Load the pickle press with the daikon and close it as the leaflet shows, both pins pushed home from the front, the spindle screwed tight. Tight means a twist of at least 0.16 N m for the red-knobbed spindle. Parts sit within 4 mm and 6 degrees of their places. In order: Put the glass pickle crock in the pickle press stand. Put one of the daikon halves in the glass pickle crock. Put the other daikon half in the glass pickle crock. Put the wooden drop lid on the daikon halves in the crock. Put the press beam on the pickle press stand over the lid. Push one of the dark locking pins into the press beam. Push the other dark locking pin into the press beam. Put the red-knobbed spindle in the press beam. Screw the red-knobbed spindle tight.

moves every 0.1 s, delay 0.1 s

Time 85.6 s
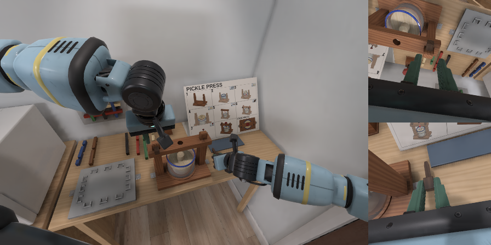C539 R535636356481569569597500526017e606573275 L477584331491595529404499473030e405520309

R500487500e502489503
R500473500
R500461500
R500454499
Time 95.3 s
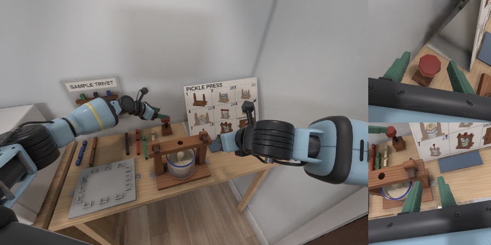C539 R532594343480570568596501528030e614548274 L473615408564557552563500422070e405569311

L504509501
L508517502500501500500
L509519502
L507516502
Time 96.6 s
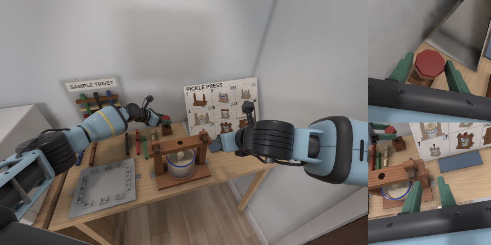C539 R532594343480570568596501528030e614548274 L477625409564557551563500422052e414576311

L500499500
L500493500
L500485500e493488502
L500480500
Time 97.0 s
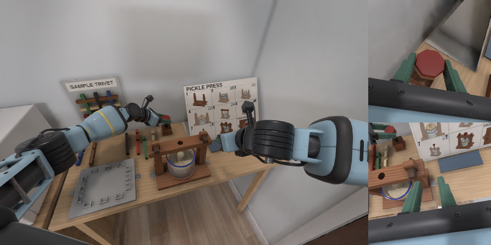C539 R532594343480571568596501528030e614548274 L477624409564557551563500422050e413575311

L499479500
L500480500
L500480500
L500481500
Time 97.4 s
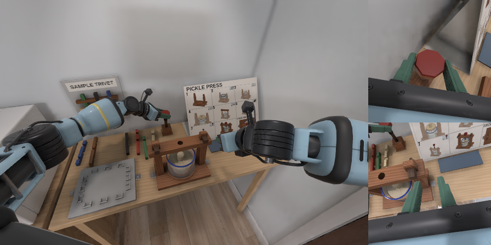C539 R532594343480570568596501528030e614548274 L477616409564557551563500422050e410569312

L500484500
L500490500
hold
hold
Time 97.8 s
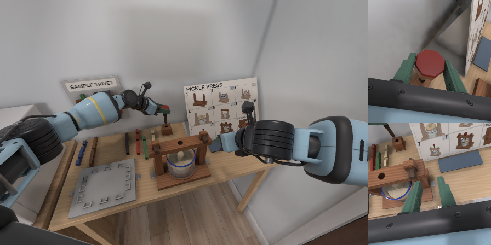C539 R532594343480570568596501528030e614548274 L477609409564557551563500422050e408566312

hold
L504493489500504500500
L509486477500508500500
L513479466501511500500
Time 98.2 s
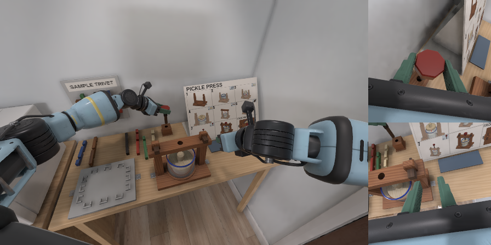C539 R532594343480570568596501528030e614548274 L479606404567557547558500419050e404564311

L515476459500513500500e477486492
L516474456500514500500
L517474454499515500500
L517474454499515500500
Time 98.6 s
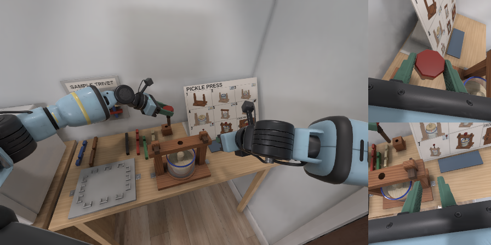C539 R532594343480570568596501528030e614548274 L485597388574557536543501410050e397560308

L517473455500514499500
L517474454500514499500
L517476453499515500500
L517481453499515500500e495491498
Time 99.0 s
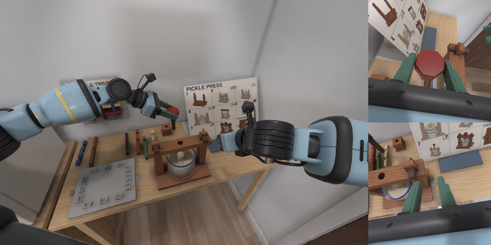C539 R532594343480570568596501528030e614548274 L492585367580557519523501403050e391557305

L517486454500514500500
L514492462500511500500
L510496473500508500500
L505500485
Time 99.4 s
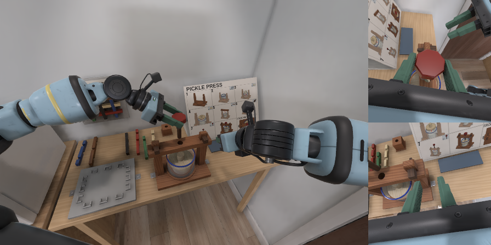C539 R532594343480570568596501528030e614548274 L499580348582558504504501400050e389554304

hold
hold
hold
hold
L499506501499501500500
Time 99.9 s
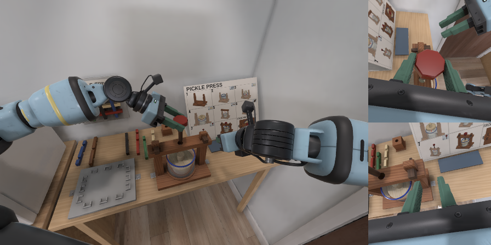C539 R532594343480570568596501528030e614548274 L499580347582557503503501400050e389554304

L498512501499502500500
L499513500
L499512500
L500515500
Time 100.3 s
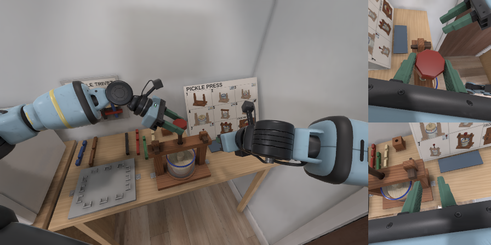C539 R532594343480571568596501528030e614548274 L498585347582557501501500400050e389556304

L500519500
L500521500
L500521501
L500517500
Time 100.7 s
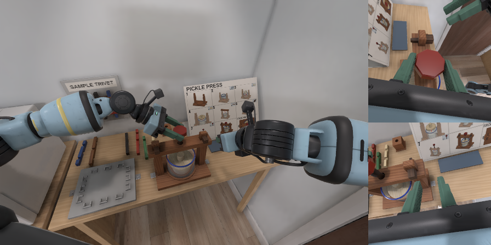C539 R532594343480570568596501528030e614548274 L498593347582557501501500400050e389560304

L500511500
L500505500
hold
hold
L500500500
